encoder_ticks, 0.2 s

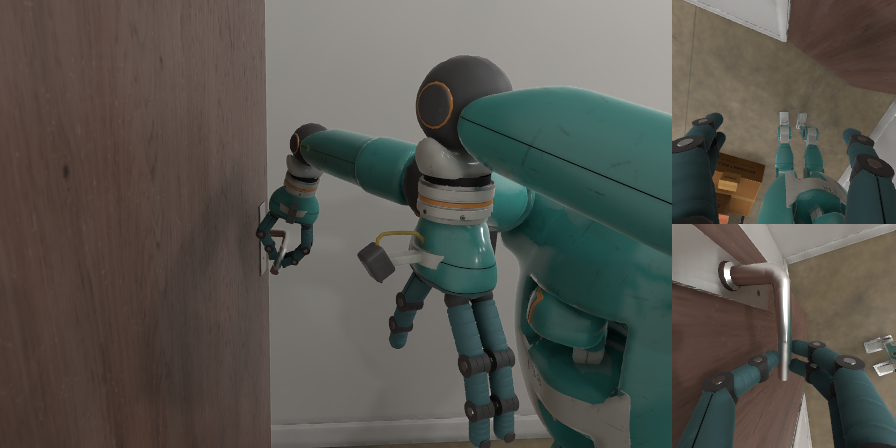R joints 137 -10 106 122 81 70 -60, 430 -424 1002, 15 -33 -93, -89 37 -27, 9, tips 0 -13 144, 12 14 146, -12 12 146. L joints 123 62 -65 105 -67 103 -15, 440 122 1078, 0 0 -100, 0 -100 0, 126, tips 0 75 145, 12 -74 147, -12 -74 147. Torso joints 415. Camera 679 453 1330, -37 -89 -28, -93 38 2
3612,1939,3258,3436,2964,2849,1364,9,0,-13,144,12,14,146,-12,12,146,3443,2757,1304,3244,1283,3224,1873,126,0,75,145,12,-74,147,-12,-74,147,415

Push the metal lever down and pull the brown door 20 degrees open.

3665,1947,3252,3507,2957,2905,1351,0,0,12,131,12,-5,137,-12,-8,136,3444,2757,1304,3243,1283,3224,1873,126,0,75,145,12,-74,147,-12,-74,147,415
